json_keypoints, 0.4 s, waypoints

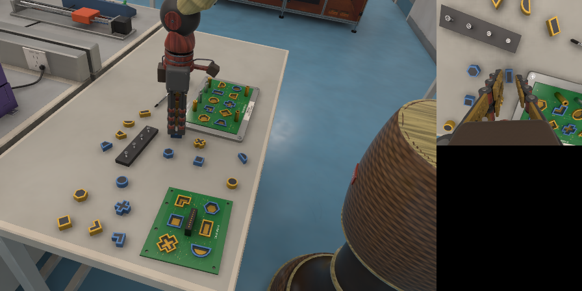R 665 105 44, 1 0 -100, 48 -88 0, 26. Camera 335 660 531, 27 -71 -65, -90 -43 11
{"arm": {"points": [664.4, 105.1, 164.5, 654.5, 125.0, 44.4, 676.2, 85.0, 44.5]}}

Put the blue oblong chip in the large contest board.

{"arm": {"points": [664.9, 105.3, 147.8, 655.0, 125.2, 27.7, 675.9, 84.8, 27.9]}}
